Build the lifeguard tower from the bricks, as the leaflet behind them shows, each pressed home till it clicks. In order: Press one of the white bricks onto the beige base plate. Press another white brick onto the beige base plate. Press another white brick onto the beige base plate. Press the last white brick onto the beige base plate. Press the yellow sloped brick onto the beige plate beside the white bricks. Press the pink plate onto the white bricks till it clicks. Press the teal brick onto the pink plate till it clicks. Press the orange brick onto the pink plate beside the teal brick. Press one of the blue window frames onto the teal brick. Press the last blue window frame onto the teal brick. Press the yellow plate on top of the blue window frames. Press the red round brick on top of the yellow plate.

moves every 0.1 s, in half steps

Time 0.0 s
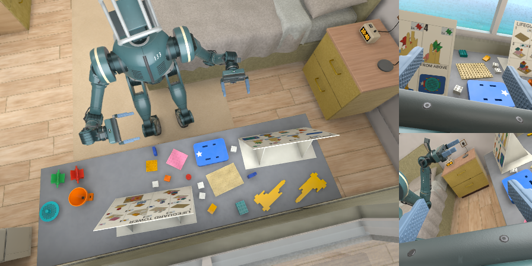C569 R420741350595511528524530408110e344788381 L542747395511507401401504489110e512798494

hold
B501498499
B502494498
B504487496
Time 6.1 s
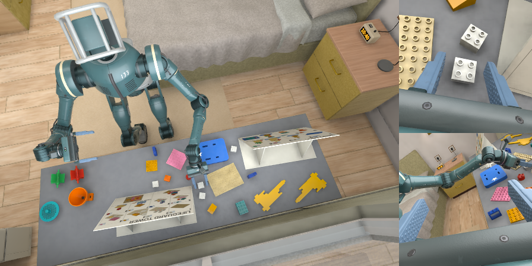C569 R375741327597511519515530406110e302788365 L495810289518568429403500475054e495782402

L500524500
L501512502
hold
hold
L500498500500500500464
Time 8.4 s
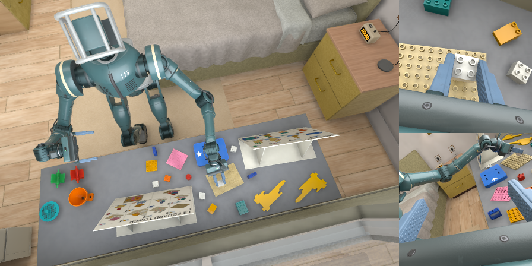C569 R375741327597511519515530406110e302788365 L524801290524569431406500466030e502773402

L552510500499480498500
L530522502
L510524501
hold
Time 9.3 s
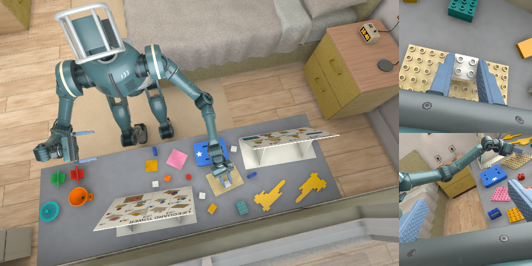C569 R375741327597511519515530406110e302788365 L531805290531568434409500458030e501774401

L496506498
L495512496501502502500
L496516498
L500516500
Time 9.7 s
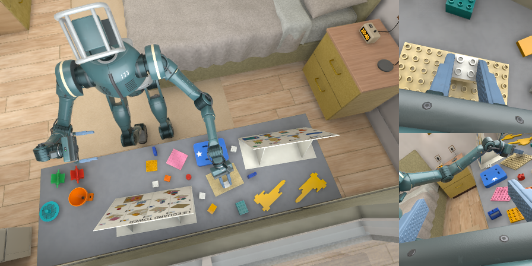C569 R375741327597511519515530406110e302788365 L530807289530569434409500459030e500774400

L500514500
L500508500
hold
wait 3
L500502500
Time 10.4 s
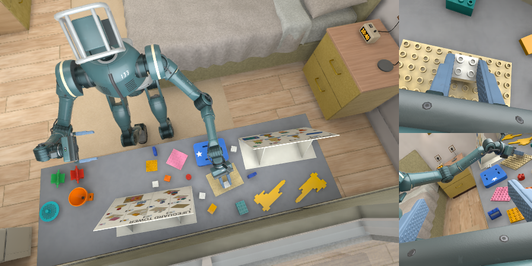C569 R375741327597511519515530406110e302788365 L530809290530569434409500459030e500775400

L500506500
L500510500
L500510500
L501510502
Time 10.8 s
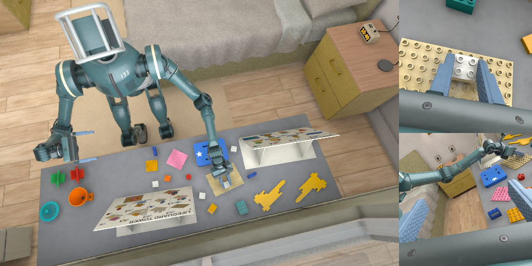C569 R375741327597511519515530406110e302788365 L530810289530569434409500459030e499775400

L500518504503500501500
L502528506506498501500
L502536506508498502500
L503542508
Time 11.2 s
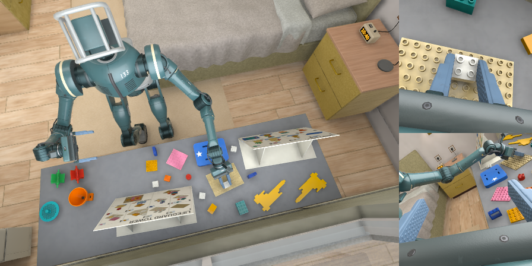C569 R375741327597511519515530406110e302788365 L530811289530568433409500459030e499775400

L503538508509498504500
hold
hold
L500520504506500501510
L500504500501500502509
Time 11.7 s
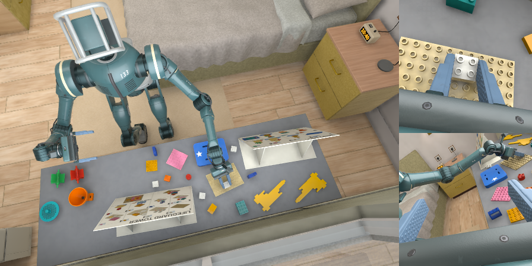C569 R375741327597511519515530406110e302788365 L530811289530568433409500459030e499775400

L500500500500500500500
L499490498
L500496500
hold
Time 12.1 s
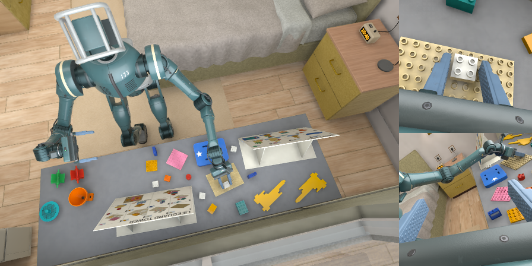C569 R375741327597511519515530406110e302788365 L530811289530568434409500459039e499775400

L500500500
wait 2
L500490500500500500515
L497478499
L493468497498504501500
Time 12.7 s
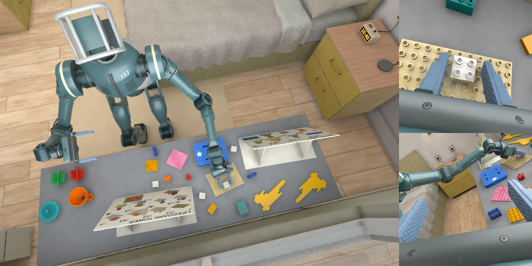C569 R375741327597511519515530406110e302788365 L530809289530568434409500459050e500775400

L484466494497510499500
L465474486496518498500
L444486479493526497500
L431494473492532498500
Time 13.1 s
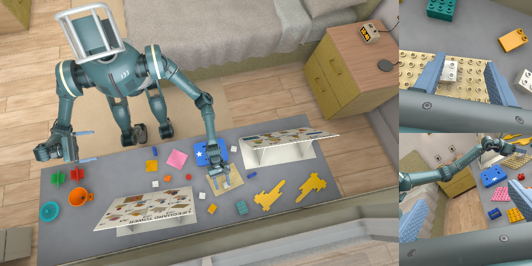C569 R375741327597511519515530406110e302788365 L523803287522566428404500471054e500774401

L424496473492534498500
L422496474490536499500
L425496474490534499500
L436498477493530500500
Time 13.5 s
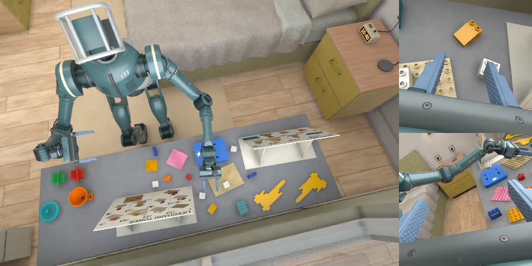C569 R375741327597511519515530406110e302788365 L506802281503561420400500496054e499775400

L448498481493526500500
L462498489494518502500
L474500493496512500500
L488500496
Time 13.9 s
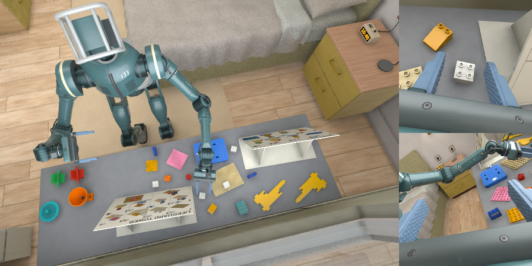C569 R375741327597511519515530406110e302788365 L497802278491557418401500511054e498776398

hold
L500500500
hold
L500502500
L498514494503500501500
